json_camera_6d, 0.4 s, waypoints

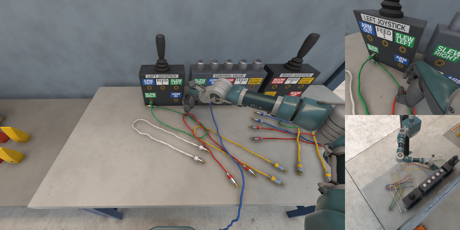R 55 -38 669, -47 65 60, -12 -71 69, 13, tips 17 27 106, 17 66 108, 6 43 74, -10 40 66, -21 39 60. Base. Head 0 47. Camera 520, 0 -68 -73
{"arm": {"position": [0.055, -0.038, 0.669], "rotation": [-0.877, -0.251, -0.408, -0.117, -0.714, 0.690], "gripper": 0.013, "thumb": [0.017, 0.027, 0.106], "index": [0.017, 0.066, 0.108], "middle": [0.006, 0.043, 0.074], "ring": [-0.010, 0.040, 0.066], "little": [-0.021, 0.039, 0.060]}, "base": [0.000, 0.000, 0.000], "head": [-0.001, 0.821]}

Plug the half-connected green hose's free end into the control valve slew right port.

{"arm": {"position": [0.011, -0.025, 0.669], "rotation": [-0.865, -0.184, -0.466, -0.217, -0.700, 0.680], "gripper": 0.013, "thumb": [0.017, 0.027, 0.106], "index": [0.017, 0.066, 0.108], "middle": [0.006, 0.044, 0.074], "ring": [-0.010, 0.041, 0.066], "little": [-0.021, 0.039, 0.059]}, "base": [0.000, 0.000, 0.000], "head": [0.000, 0.821]}
